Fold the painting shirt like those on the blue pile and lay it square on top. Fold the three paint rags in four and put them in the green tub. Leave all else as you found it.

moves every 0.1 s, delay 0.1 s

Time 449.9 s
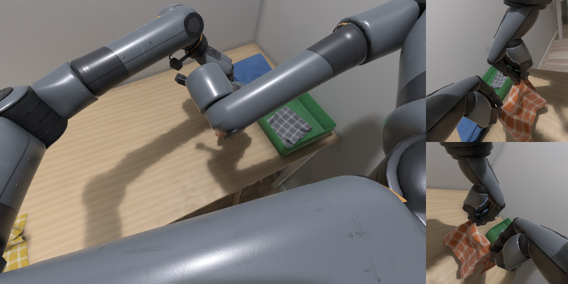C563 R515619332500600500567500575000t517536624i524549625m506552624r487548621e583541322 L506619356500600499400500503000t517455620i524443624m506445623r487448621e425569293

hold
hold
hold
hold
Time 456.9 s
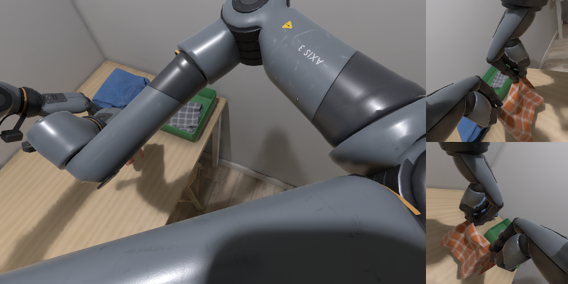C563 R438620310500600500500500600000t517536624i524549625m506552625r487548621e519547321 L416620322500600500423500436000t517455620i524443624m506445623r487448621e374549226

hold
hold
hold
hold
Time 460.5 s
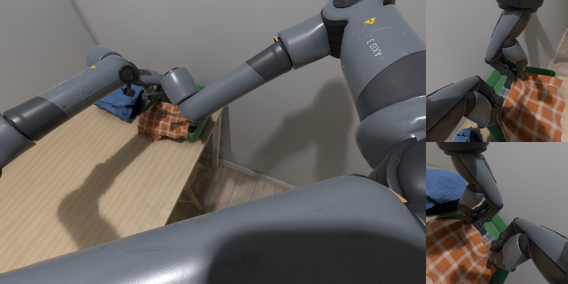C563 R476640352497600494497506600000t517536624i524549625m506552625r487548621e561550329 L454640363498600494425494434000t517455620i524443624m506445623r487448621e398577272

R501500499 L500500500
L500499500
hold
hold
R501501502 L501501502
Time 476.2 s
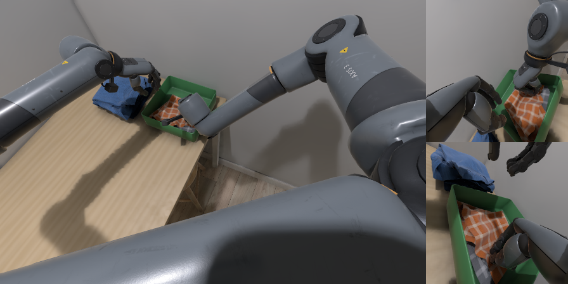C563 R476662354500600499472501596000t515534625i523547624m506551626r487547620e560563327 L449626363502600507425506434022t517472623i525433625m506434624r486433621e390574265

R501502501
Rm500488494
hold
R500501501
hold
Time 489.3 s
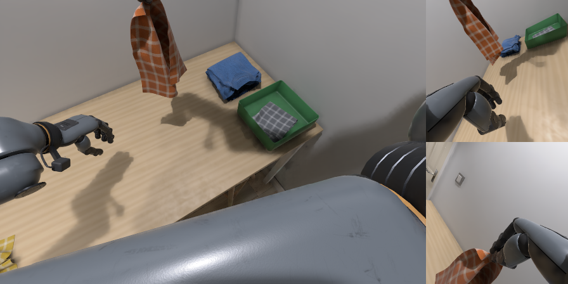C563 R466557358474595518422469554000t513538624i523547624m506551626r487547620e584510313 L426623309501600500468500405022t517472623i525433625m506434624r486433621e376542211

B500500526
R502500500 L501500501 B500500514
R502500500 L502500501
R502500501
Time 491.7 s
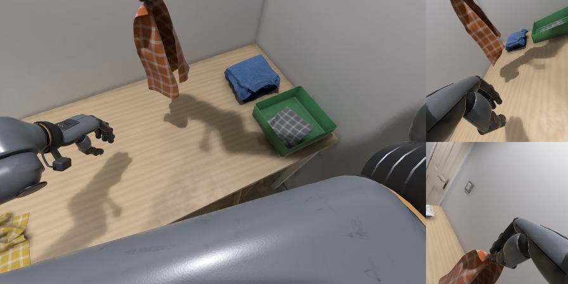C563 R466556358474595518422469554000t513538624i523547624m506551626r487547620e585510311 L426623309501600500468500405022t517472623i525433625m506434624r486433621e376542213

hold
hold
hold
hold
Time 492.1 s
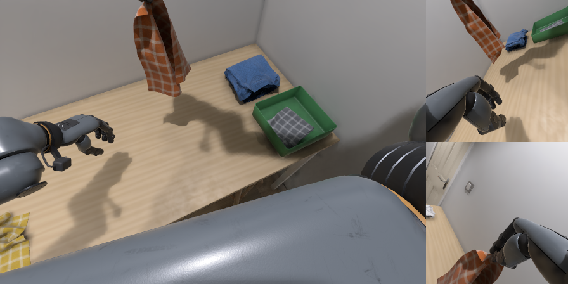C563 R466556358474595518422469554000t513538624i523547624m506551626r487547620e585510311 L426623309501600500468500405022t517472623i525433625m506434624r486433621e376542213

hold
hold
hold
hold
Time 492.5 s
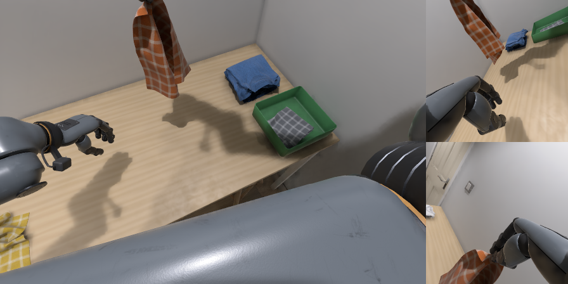C563 R466556358474595518422469554000t513538624i523547624m506551626r487547620e585510311 L426623309501600500468500405022t517472623i525433625m506434624r486433621e376542213

hold
hold
hold
hold
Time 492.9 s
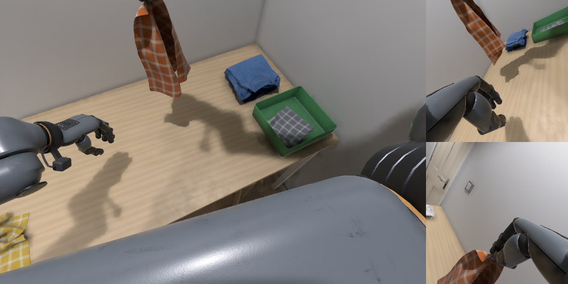C563 R466556358474595518422469554000t513538624i523547624m506551626r487547620e585510311 L426623309501600500468500405022t517472623i525433625m506434624r486433621e376542213

hold
hold
hold
hold
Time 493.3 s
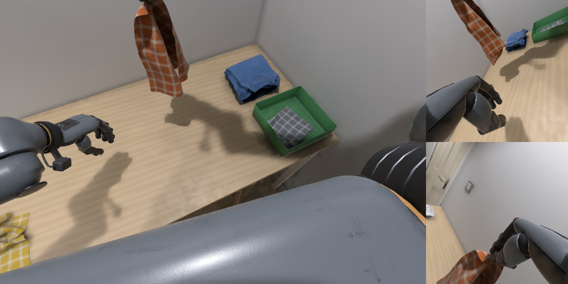C563 R466556358474595518422469554000t513538624i523547624m506551626r487547620e585510311 L426623309501600500468500405022t517472623i525433625m506434624r486433621e376542213

hold
hold
hold
hold
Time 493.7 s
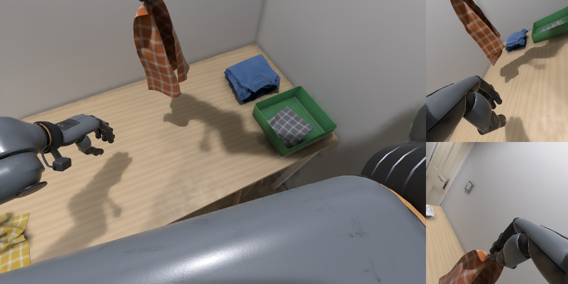C563 R466556358474595518422469554000t513538624i523547624m506551626r487547620e585510311 L426623309501600500468500405022t517472623i525433625m506434624r486433621e376542213

hold
hold
hold
hold
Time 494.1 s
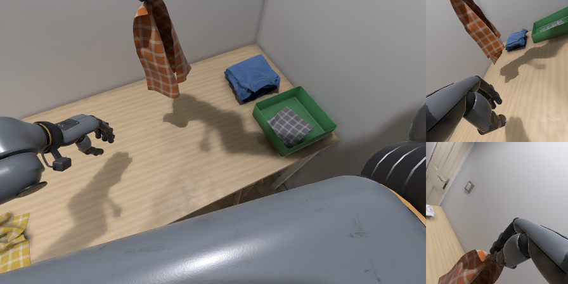C563 R466556358474595518422469554000t513538624i523547624m506551626r487547620e585510311 L426623309501600500468500405022t517472623i525433625m506434624r486433621e376542213

hold
hold
hold
hold
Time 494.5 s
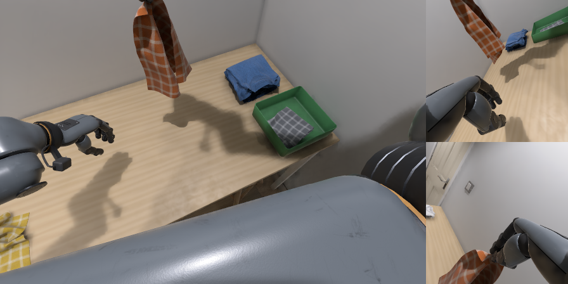C563 R466556358474595518422469554000t513538624i523547624m506551626r487547620e585510311 L426623309501600500468500405022t517472623i525433625m506434624r486433621e376542213

hold
hold
hold
hold
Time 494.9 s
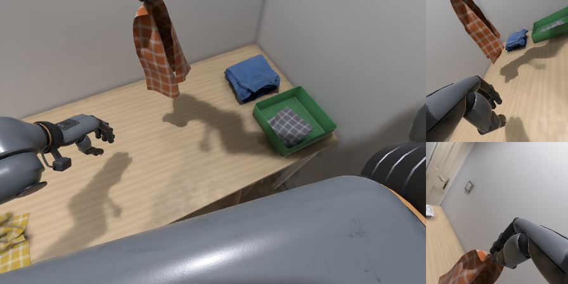C563 R466556358474595518422469554000t513538624i523547624m506551626r487547620e585510311 L426623309501600500468500405022t517472623i525433625m506434624r486433621e376542213

hold
hold
hold
hold
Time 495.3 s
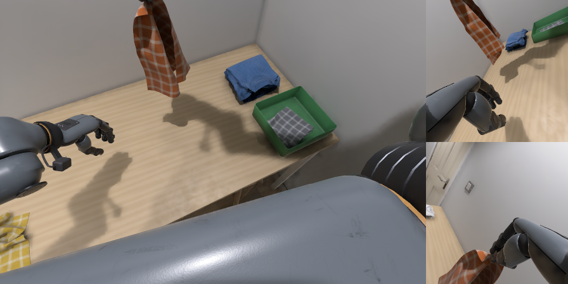C563 R466556358474595518422469554000t513538624i523547624m506551626r487547620e585510311 L426623309501600500468500405022t517472623i525433625m506434624r486433621e376542213

hold
hold
hold
hold
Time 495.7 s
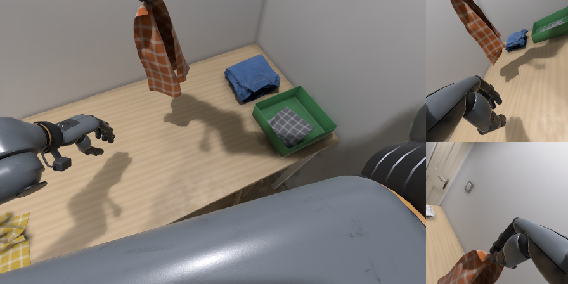C563 R466556358474595518422469554000t513538624i523547624m506551626r487547620e585510311 L426623309501600500468500405022t517472623i525433625m506434624r486433621e376542213

hold
hold
hold
hold
L499499503499500498500t500503500i500498499m500497500r500497500
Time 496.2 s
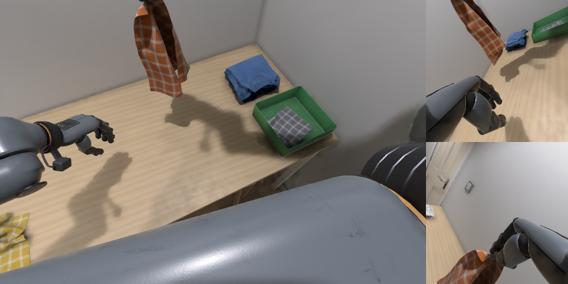C563 R466556358474595518422469554000t513538624i523547624m506551626r487547620e585510311 L426623309501600500468500405022t517472623i525433625m506434624r486433621e376542213

L497498507499499496500t500509500i501492499m500492500r499492500
L496496511498498493500t500514500i501487500m500486500r499490500
L496495514498498491500t500514500i501486500m500486500r499489500
L496495518497498489500m500491500r499491500
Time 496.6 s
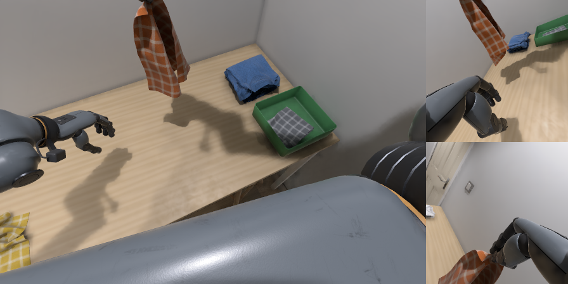C563 R466556358474595518422469554000t513538624i523547624m506551626r487547620e585510311 L425621313510599497470500405046t517484623i526422625m506421624r485424621e375543215

L497495520497498488500
L498494521497497488500i500499500
L499493521497497488500
L501493522497497488500r500499500
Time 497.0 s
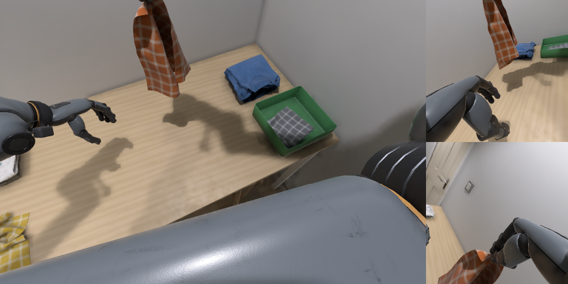C563 R467556358474595518422469554000t513538624i523547624m506551626r487547620e585510311 L425619322528596493473501404055t517489623i527418624m506418624r484418621e374548221

L503494522497498488500
L504494522497498488500
L505494522497497488500
L505494522496497488500
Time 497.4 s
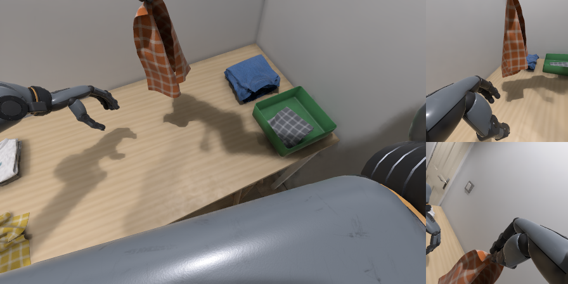C563 R467556358474595518422469554000t513538624i523547624m506551626r487547620e585510311 L427616331546588490477501403055t517489623i527418624m506418624r484417621e375556228

L506494522497497487500
L508495522497497487500
L510495523497498488500
L513494524498498488500
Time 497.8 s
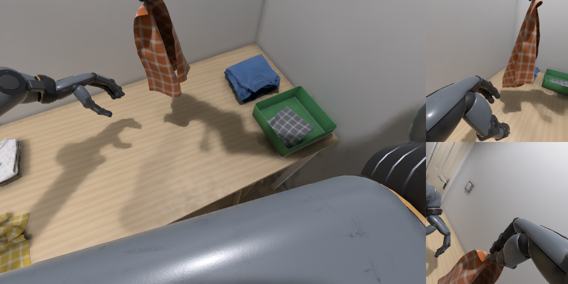C563 R467556358474595518422469554000t513538624i523547624m506551626r487547620e585510311 L430614340560579488480500402055t517489623i527418624m506418624r484417621e376563234

L517494524498497488500
L519495523498497489500
L518496521499498490500
L514497517499498492500
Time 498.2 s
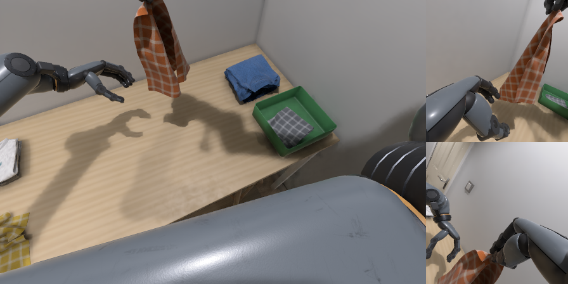C563 R467556358474595518422469554000t513538624i523547624m506551626r487547620e585510311 L439611351574566487483500401055t517489623i527418624m506418624r484417621e381572246

L510497512499498494500e505504511
L506498506
hold
hold
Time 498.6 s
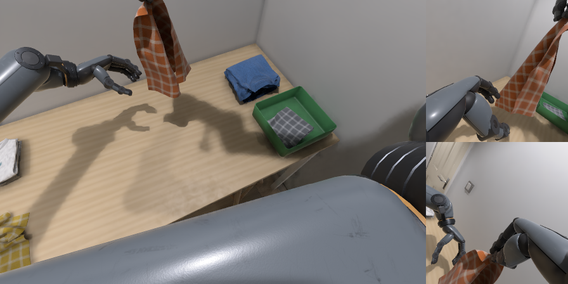C563 R466557358474595518422469554000t513538624i523547624m506551626r487547620e585510311 L442610355578561488485500401055t517489623i527418624m506418624r484417621e382573249

hold
hold
hold
L501500500500500499500t500494500i499506500m500505500r501506500
L504501499500500497500t500488500i499511500m500511500r501511500
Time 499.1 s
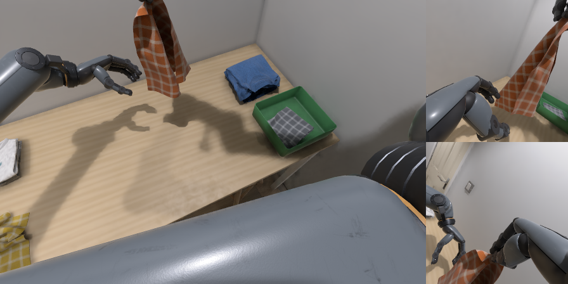C563 R466557358474595518422469554000t513538624i523547624m506551626r487547620e585510311 L442610354578561488485500401055t517489623i527418624m506418624r484417621e382573249

L506501498499500496500t500488500i499512500m500512500r501512500
L507501498499500495500t500498500i500501500m500501500r500505500
L508500499499500494500t500490498i500505499m500502499r500504500
L509501499499500494500t500499500i500503500m500503500
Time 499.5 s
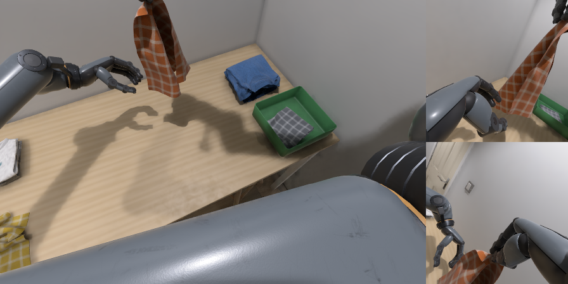C563 R466556358474595518422469554000t513538624i523547624m506551626r487547620e585510311 L444610354581557487485500401034t517479623i526428624m506428624r485429621e383575249

L509501498500500494500t500498500
L509501498499500494500t500500501i500500501m500499500
L509501498499500494500t501487498i500506499m500502499
L509500498499500494500t500500501i500501500m500501500
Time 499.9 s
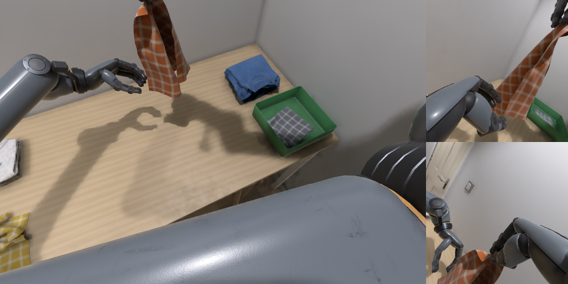C563 R467556358474595518422469554000t513538624i523547624m506551626r487547620e585510311 L448610353587548487485500401029t517476623i526431625m506429624r485431621e385579248

L509501498499500494500t500493499i500505499m500505500
L509501498499500494500t499506501i500497501m500500501
L509501498499500494500
L508501499500500495500
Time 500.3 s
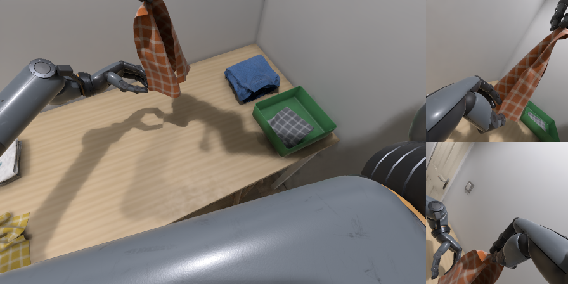C563 R467556358474595518422469554000t513538624i523547624m506551626r487547620e585510311 L452610352591540486485500401022t517472623i525433624m506432624r485431621e386583248

L507501499500500495500
L505501499
L503500499499500498500
hold
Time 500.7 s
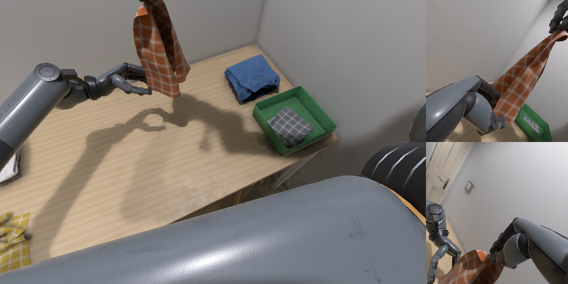C563 R466556358474595518422469554000t513538624i523547624m506551626r487547620e585510311 L455611352593535486485500401027t516475623i525431625m506431625r485431621e388585248

L500500500500500500500
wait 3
Lt500495500i499506500m500505500r500506500
hold
Lt500495500i499506500m500505500r501506500
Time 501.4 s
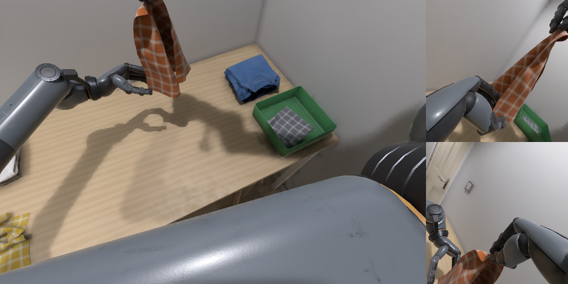C563 R466556358474595518422469554000t513538624i523547624m506551626r487547620e585510311 L455611352593534486485500401023t516473623i525434625m506433625r486433621e388585248

Lt500496500i499507500m500505500r501506500
Lt500496500i499506500m500505500r501506500
Lt500496500i499507499m500505500r501506500
Lt500496500i499507499m500506500r501506500
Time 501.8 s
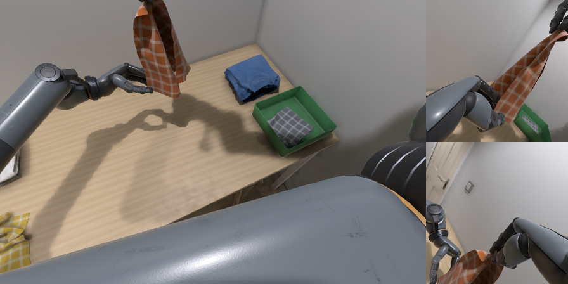C563 R466556358474595518422469554000t513538624i523547624m506551626r487547620e585510311 L455611352593534486485500401012t517468623i525441625m506438625r486440621e388585248

Lt500496500i499506500m500505500r501506500
Lt500496500i500505500m500506500r501506499
Lt500496500i500505499m500506499r501506499
Lt500495500i500505499m500506500r500505500
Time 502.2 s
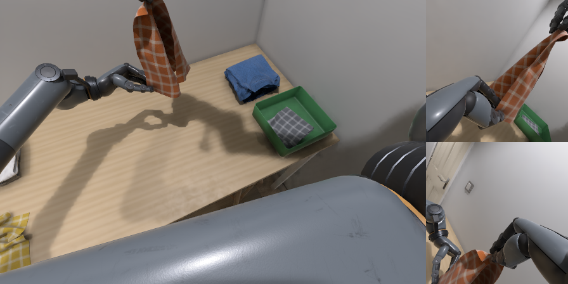C563 R466556358474595518422469554000t513538624i523547624m506551626r487547620e585510311 L455611352593534486485500401001t517464624i524448625m506445625r487447621e388585248

Lt500494500m500506500
Lt500496499i500503499m500501499r500502500
Lt502485495i499510496m500505497
Lt503474490i499516493m500509495
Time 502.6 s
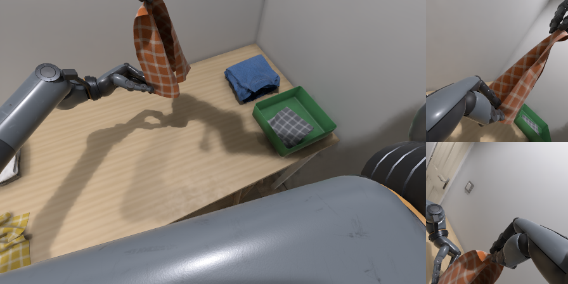C563 R466556358474595518422469554000t513538624i523547624m506551626r487547620e585510311 L455611352593534486485500401000t516464625i524448625m506448626r487452621e388585248

Lt504468486i498520491m500511495
hold
hold
hold
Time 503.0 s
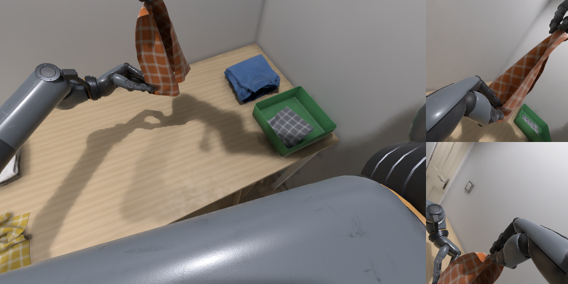C563 R467557358474595518422469554000t513538624i523547624m506551626r487547620e585510311 L455610352593534486485500401000t515462624i524448625m506449626r487452621e388585248

hold
hold
Lm500511494
hold
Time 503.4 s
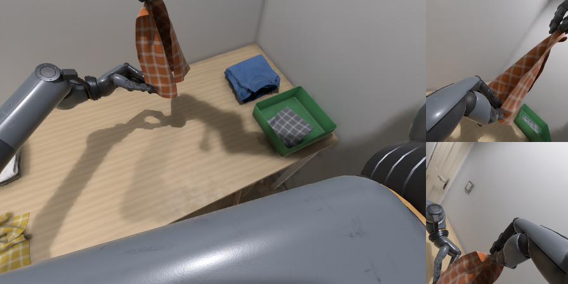C563 R466557358474595518422469554000t513538624i523547624m506551626r487547620e585510311 L455611352593534486485500401000t514461624i524449625m506448626r487452621e388585248

hold
hold
hold
hold
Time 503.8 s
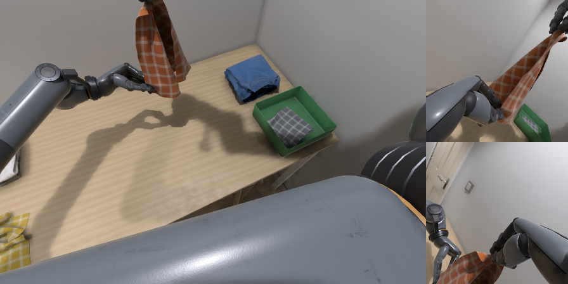C563 R466557358474595518422469554000t513538624i523547624m506551626r487547620e585510311 L455611352593534486485500401000t514461624i524449625m506448626r487452621e388585248

hold
hold
hold
hold
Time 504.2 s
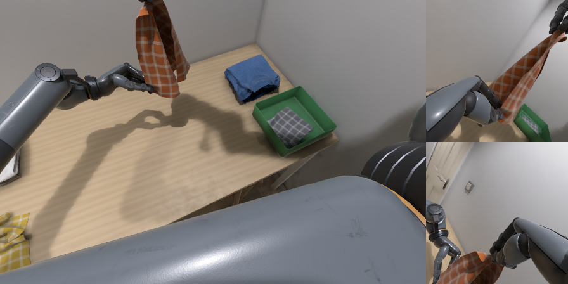C563 R466557358474595518422469554000t513538624i523547624m506551626r487547620e585510311 L455611352593534486485500401000t514461624i524449625m506448626r487452621e388585248

hold
hold
hold
hold
